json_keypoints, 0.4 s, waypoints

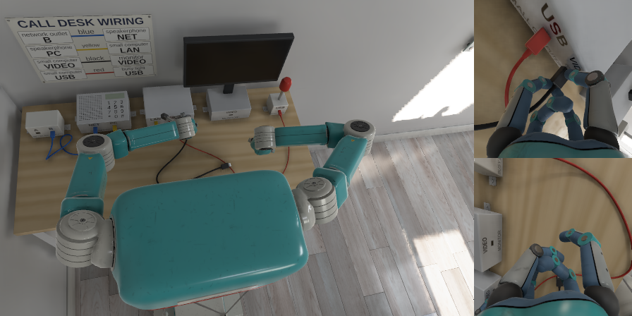R 370 -287 95, 31 -22 -92, -75 54 -38, 0, tips 0 13 105, 22 0 123, 0 -16 78, -22 0 123. L 521 -28 38, 50 -15 -85, 86 18 48, 2, tips 0 32 124, 10 0 122, 0 17 79, -6 0 119. Base. Camera -165 91 1196, 40 -22 -89, -21 -97 15
{"right": {"points": [331.9, -260.6, 205.9, 377.2, -292.5, 98.9, 362.1, -281.8, 91.2], "thumb": [0.0, 12.7, 105.4], "index": [22.1, 0.0, 123.0], "middle": [0.0, -15.5, 77.7], "ring": [-21.8, 0.0, 123.0]}, "left": {"points": [460.3, -8.9, 139.9, 530.1, -25.6, 43.1, 511.4, -29.5, 32.7], "thumb": [0.0, 32.2, 123.5], "index": [10.0, 0.0, 122.1], "middle": [0.0, 17.1, 79.0], "ring": [-5.5, 0.0, 119.3]}, "base": [0.0, 0.0, 0.000]}

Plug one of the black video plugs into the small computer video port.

{"right": {"points": [333.1, -260.5, 205.5, 378.1, -292.4, 98.5, 363.1, -281.7, 90.8], "thumb": [0.0, 16.0, 102.2], "index": [22.0, 0.0, 123.0], "middle": [0.0, -17.3, 79.2], "ring": [-22.1, 0.0, 123.2]}, "left": {"points": [469.7, -8.2, 140.3, 540.5, -21.1, 43.7, 523.4, -24.2, 33.7], "thumb": [0.0, 30.0, 123.5], "index": [-7.6, 0.0, 111.5], "middle": [0.0, 16.8, 78.7], "ring": [13.2, 0.0, 105.9]}, "base": [0.2, 0.0, 0.000]}
